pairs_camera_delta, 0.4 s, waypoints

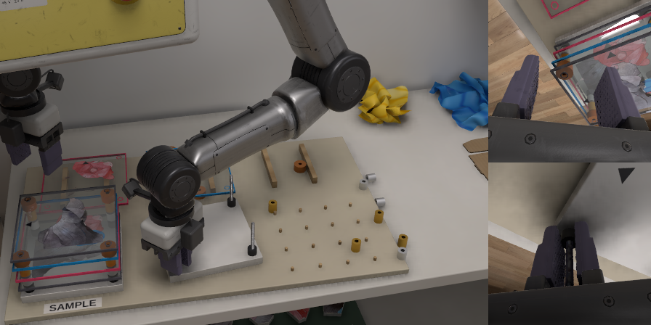R -111 159 1089, 0 80 60, 55 -50 67, 14. L -347 -7 1118, 1 80 60, 90 25 -35, 56. Base. Camera 1628, 0 -80 -60

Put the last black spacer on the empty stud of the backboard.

R: position x=+0 y=+2 z=+2 rotation rx=+0.0 ry=-0.1 rz=+0.1 grip=+14 | L: position x=+0 y=+0 z=+0 | base forward=+0 left=+0 turn_left=+0.0
